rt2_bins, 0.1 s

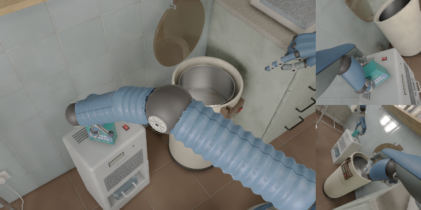R 561 -291 856, 31 0 -95, 59 78 19, 0, tips 56 124 151, 50 176 193, 9 64 103, -19 60 95. L 850 511 717, 16 13 -98, -64 77 0, 62, tips 26 -31 198, 37 -118 199, 7 -118 199, -22 -119 194. Camera 123 696 1747, 52 -34 -78, -56 -83 -1

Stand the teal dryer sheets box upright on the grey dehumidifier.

0 128 128 128 128 128 128 255 128 128 128 128 128 128 128 128 128 128 128 128 128 128 133 128 128 128 125 128 134 128 128 122 128 128 122 128 128 122 128
